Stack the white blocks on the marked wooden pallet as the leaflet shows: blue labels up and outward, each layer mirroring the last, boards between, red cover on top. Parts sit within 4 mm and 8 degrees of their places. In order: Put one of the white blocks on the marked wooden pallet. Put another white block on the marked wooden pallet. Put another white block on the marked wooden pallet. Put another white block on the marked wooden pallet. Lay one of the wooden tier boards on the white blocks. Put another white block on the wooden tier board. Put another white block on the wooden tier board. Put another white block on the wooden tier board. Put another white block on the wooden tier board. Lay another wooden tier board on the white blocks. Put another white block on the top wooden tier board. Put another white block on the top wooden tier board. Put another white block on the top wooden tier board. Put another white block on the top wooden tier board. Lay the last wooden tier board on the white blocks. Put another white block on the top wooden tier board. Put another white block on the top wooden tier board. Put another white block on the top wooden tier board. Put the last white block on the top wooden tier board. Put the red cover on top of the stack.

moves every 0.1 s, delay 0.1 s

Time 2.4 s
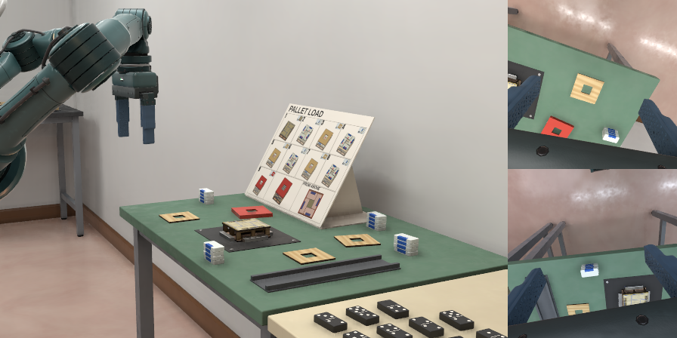C511 R441549596500600501445499584110e436508521 L427552678499600499445500584110e356509699

hold
B502499497
B505496490
B511492480
B517488470
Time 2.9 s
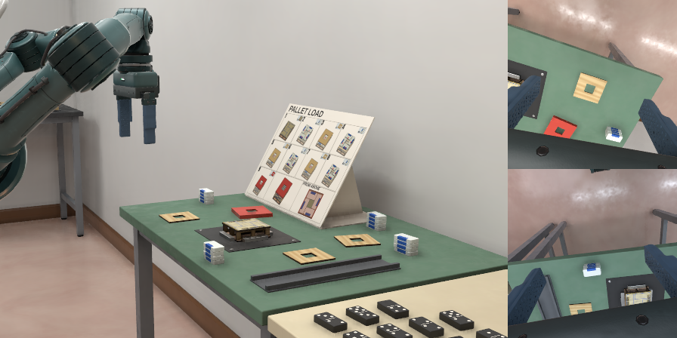C511 R443549594500600501447499585110e436508520 L429552677499600499447500585110e358509699

B523485460
B527481451
B531478443
B534474436
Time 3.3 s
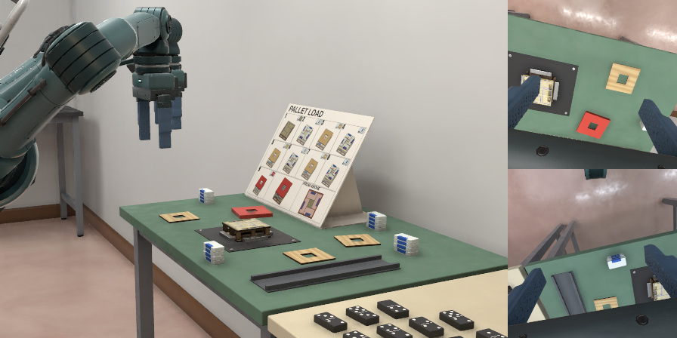C511 R454549580500600501458499591110e439508509 L451552664499600499457500590110e380509696

B538471430
B540469426
B543468420
B543467418
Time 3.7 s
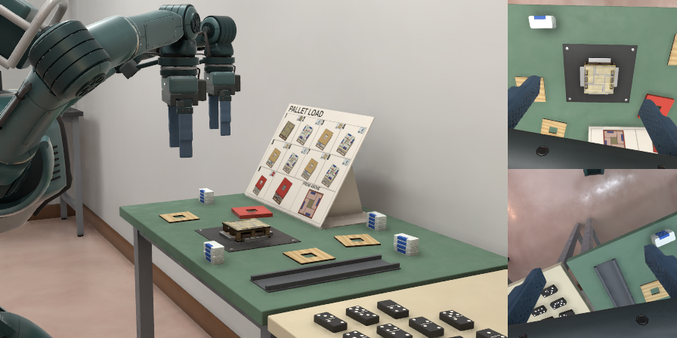C511 R469549554500600501477499597110e439508489 L484552637499600500477500597110e419509683

B544466416
B545465416
B544466418
B542467420
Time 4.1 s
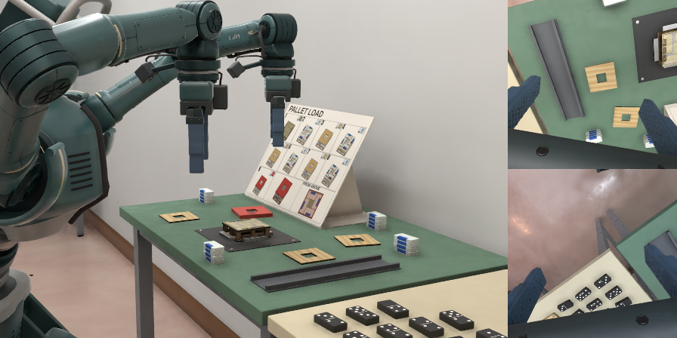C511 R479549520500600501501499600110e434508464 L513552597499600500501500600110e462509658

B540469424
B538471428
B535475436
B531478443
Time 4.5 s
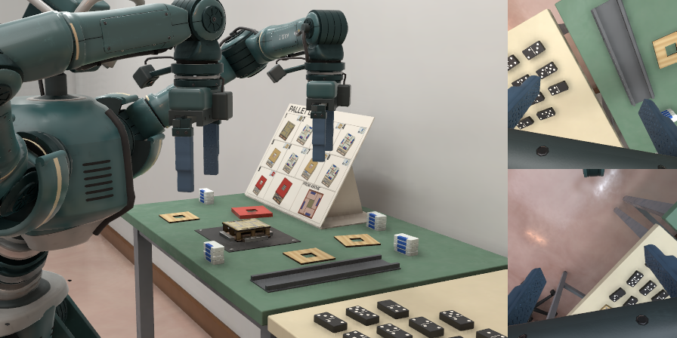C511 R481550488501600501523499597110e425508443 L531552556499600500523500597110e494509626

B527481451
B522484459
B517488469
B512492479
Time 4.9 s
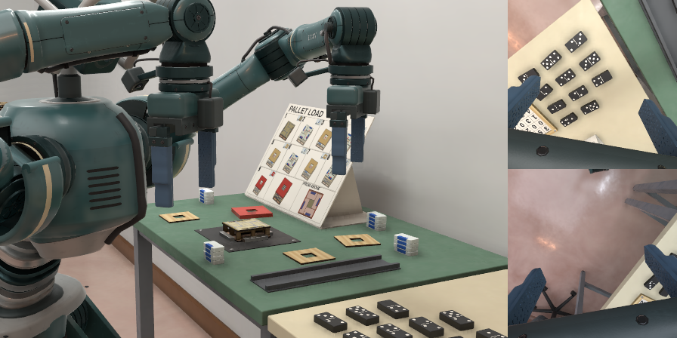C511 R479550469501600501536499593110e416508431 L537552529499600501536500593110e512509601

B506496489
hold
hold
hold
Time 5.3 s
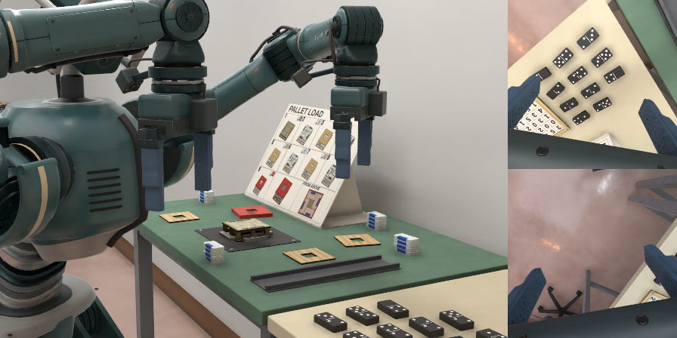C511 R478549465501600501539499592110e413508428 L538552524499600500539500592110e516509594

hold
hold
hold
L501502506500497500460
L504505514500492500460
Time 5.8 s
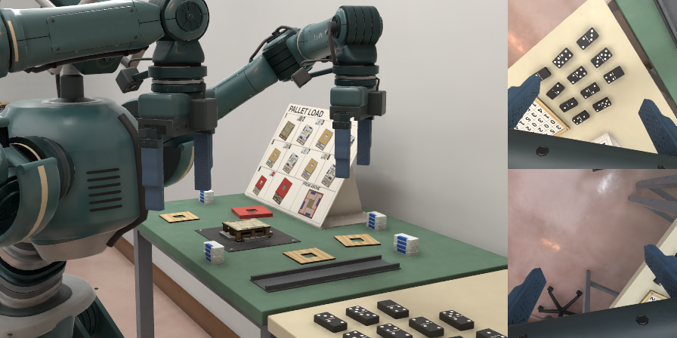C511 R478549465501600501539499592110e413508428 L538552524499600500538500592110e516509594

L508510530500484500460
L512514546500477500460
L515517556500473500460e498507552
L516519560500472500460e494508553
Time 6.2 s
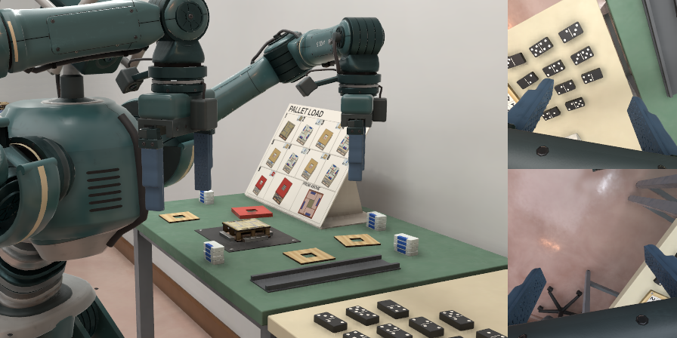C511 R478549465501600501539499592110e413508428 L542557539499600500513500599079e517510606

L516520561500472500466e492512552
L516520562500472500500e490516550
L516520562500471500500e487517547
L516519561500472500500e486519543
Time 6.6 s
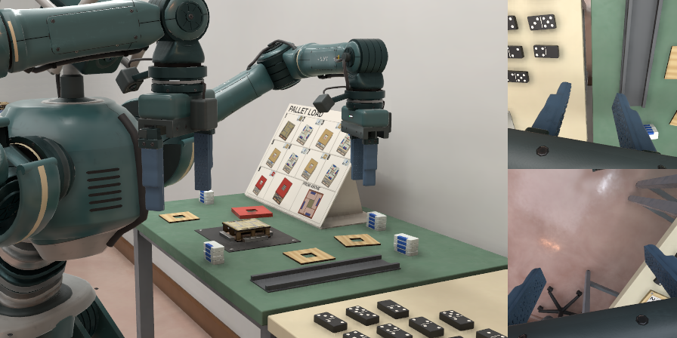C511 R478549465501600501539499592110e413508428 L548565564500600500472500596043e513515628

L516519561501472500500e485521540
L516520562501472500500e484522537
L517520562500472500500e482522534
L516519561500472500500
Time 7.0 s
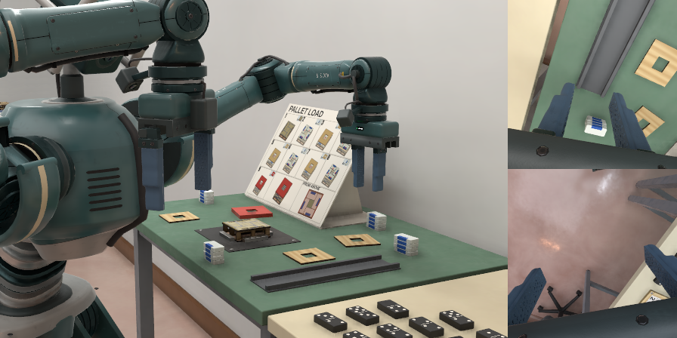C511 R478549465501600501539499592110e413508428 L555575593500600499432500574040e505526649

L516519561501472500500
L516520561501472500500
L516520562501472500500
L516520562500472500500
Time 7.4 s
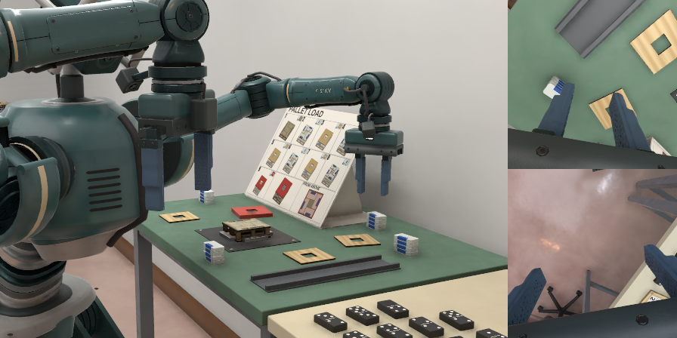C511 R478549465501600501539499592110e413508428 L561583619499600500409500540040e498536658

L516520562500472500500
L516520562501472499500
L516519561501472499500
L517519561500472500500
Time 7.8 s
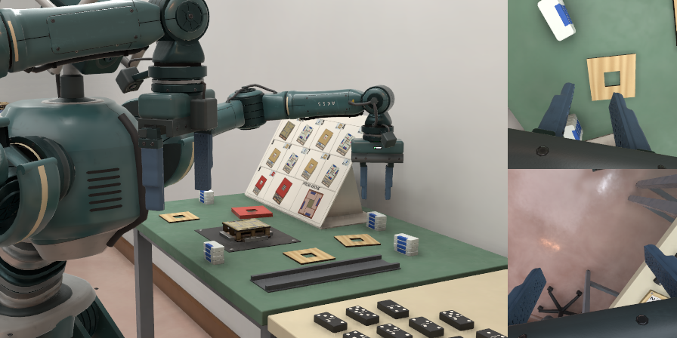C511 R478549465501600501539499592110e413508428 L567591642500600500400500506040e495541661

L516518558500472500500
L515517553501474499500
L511511537501481499500
L507506521501488499500e508503495
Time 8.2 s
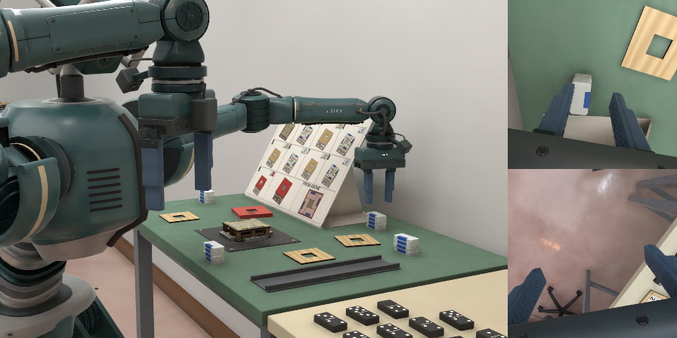C511 R478549465501600501539499592110e413508428 L572598665500600500406499467040e497543660

L504502507e504503498
L502501502e501504500
Le500501500
L500500500500500500500
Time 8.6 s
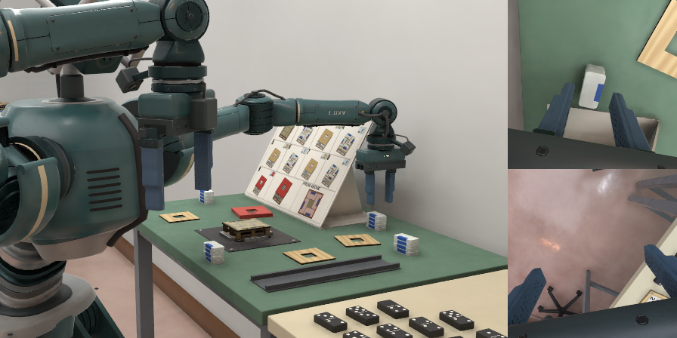C511 R478549465501600501539499592110e413508428 L573599669500600500408500461040e499544659

hold
L500501499
L501507498
L500513498
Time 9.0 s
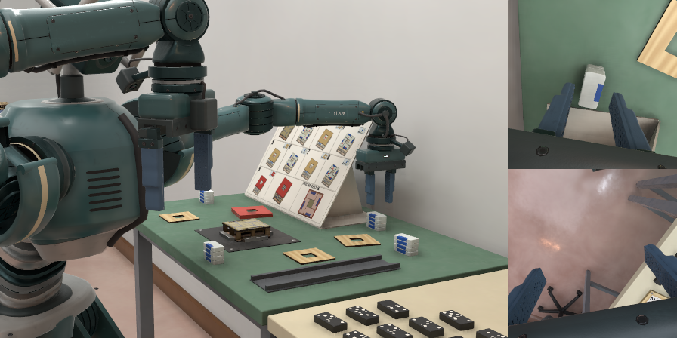C511 R478549465501600501539499592110e413508428 L573599669500600500408500460040e499544659

L500517498500501500500
L500516499
L500513500
L500508500
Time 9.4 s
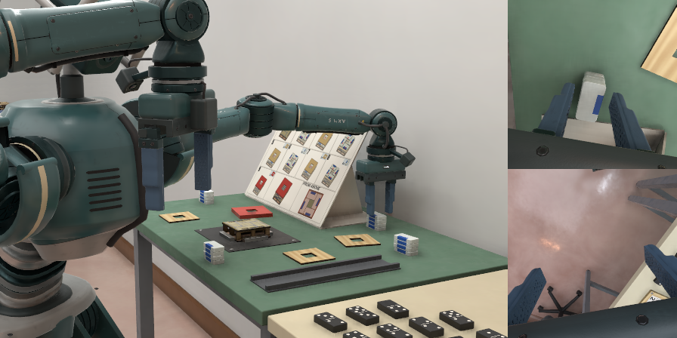C511 R478549465501600501539499592110e413508428 L573606668500600500408500461040e499545659

L500505500
hold
L500500500
hold
L500498500
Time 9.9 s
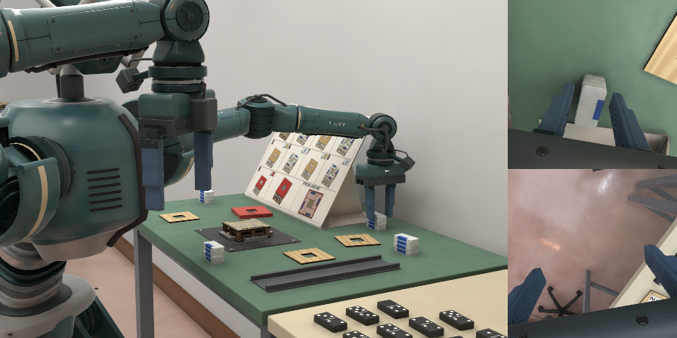C511 R478549465501600501539499592110e413508428 L573608668500600500408500461040e499546659

L500494500
L500488500
L499485500
L500486500
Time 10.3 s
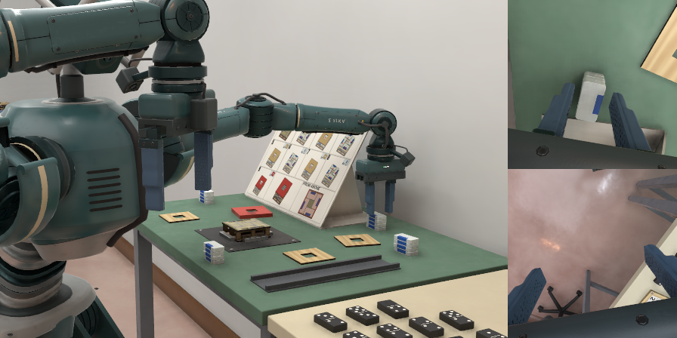C511 R478549465501600501539499592110e413508428 L573604668500600500408500461040e499545659

L500491500
hold
hold
hold
L500508500
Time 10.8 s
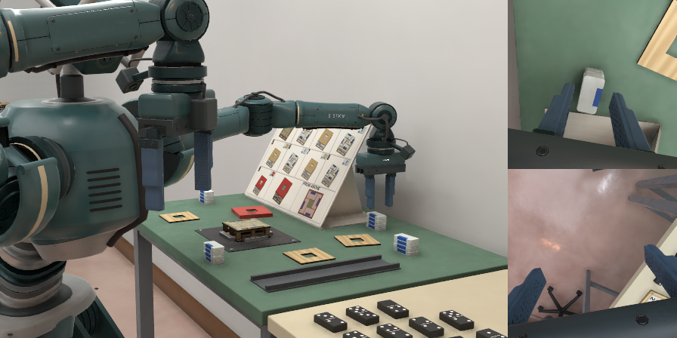C511 R478549465501600501539499592110e413508428 L573601668500600500408500461040e499544659

L500516500
L500517500
L500511500
L500506500
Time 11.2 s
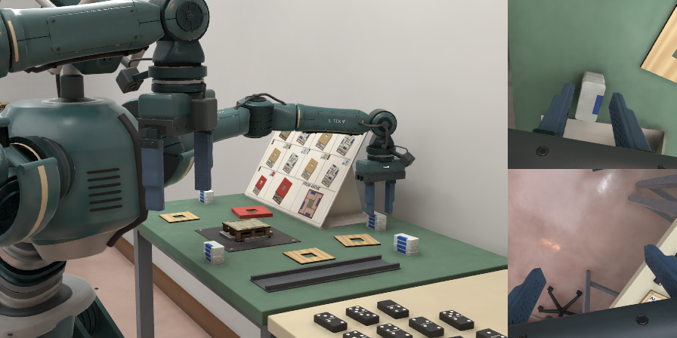C511 R478549465501600501539499592110e413508428 L573606668500600500408500461040e499546659

L500502500
hold
hold
L500500500500499500476
hold
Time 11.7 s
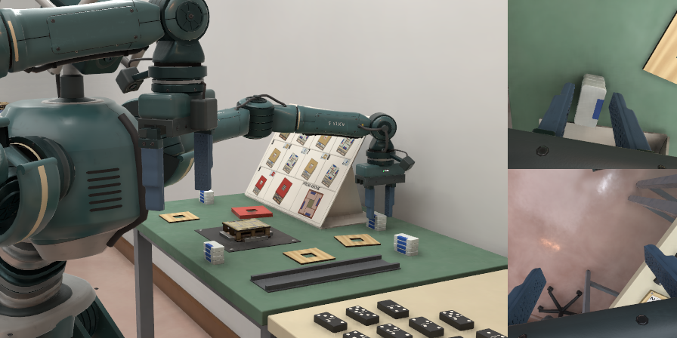C511 R478549465501600501539499592110e413508428 L573608668500600500408500461040e499546659

hold
hold
hold
hold
L500496500
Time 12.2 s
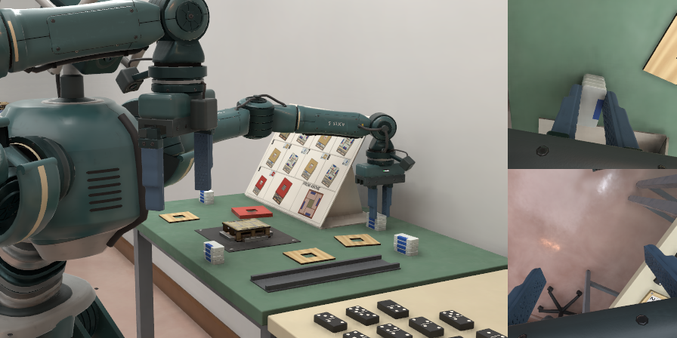C511 R478549465501600501539499592110e413508428 L573608668500600500408500460025e499546659

L500491500
L497487499
L492486497
L479489492
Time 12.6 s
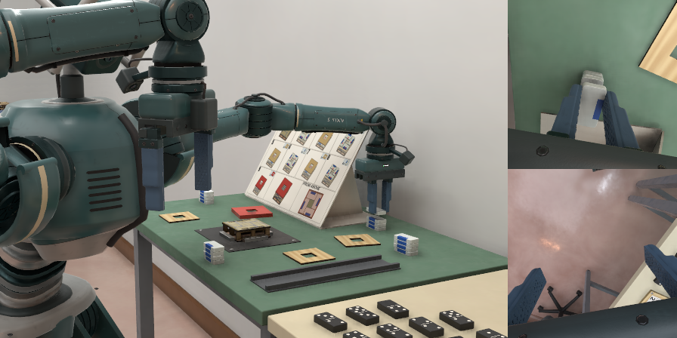C511 R478549465501600501539499592110e413508428 L572603667500600500408500461025e497546660

L462493485500499500500
L448496481
L439497480499498501500
L435499481e448537517
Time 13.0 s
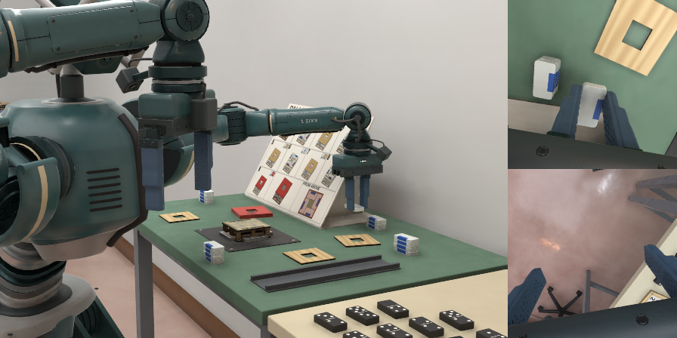C511 R478549465501600501539499592110e413508428 L556601661501600501408501460025e484552668

L433500483e447532512
L433501485499499501500e444519509
L431502488500498501500e437501508
L430503490e434489504
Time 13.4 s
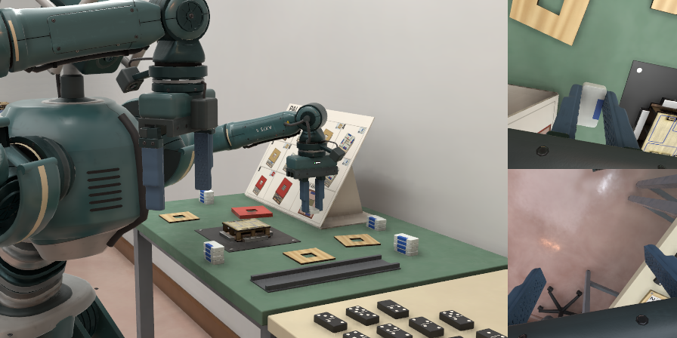C511 R478549465501600501539499592110e413508428 L528600654501600500409501458025e461564674

L430503492500498502500e430481499
L432503495e428480492
L436504498499499501500e428481484
L446504499499499501500e440488480
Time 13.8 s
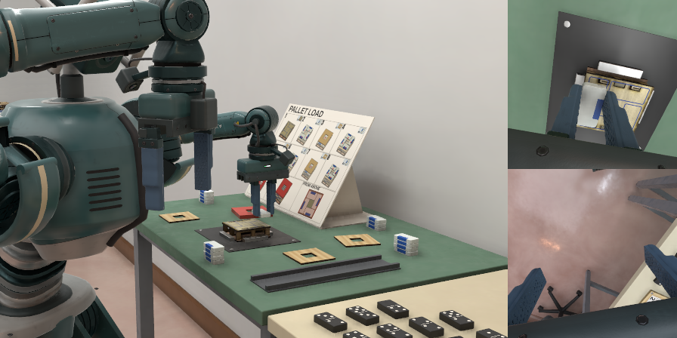C511 R478549465501600501539499592110e413508428 L500602651500600501410501456025e433558673

L464503499
L482502500
hold
hold
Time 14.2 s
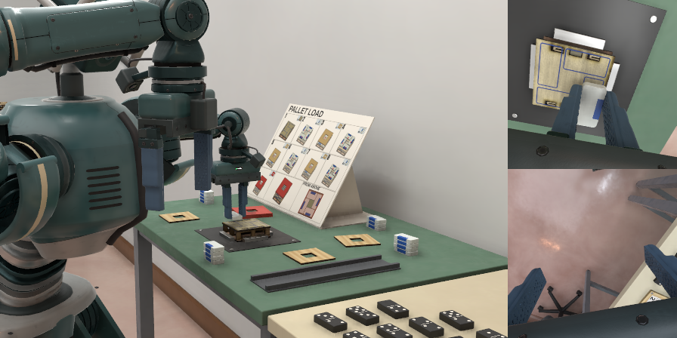C511 R478549465501600501539499592110e413508428 L487603651500600500411500455025e414555666

L500500500
hold
L499501500
L499503501
L500506501500500501500
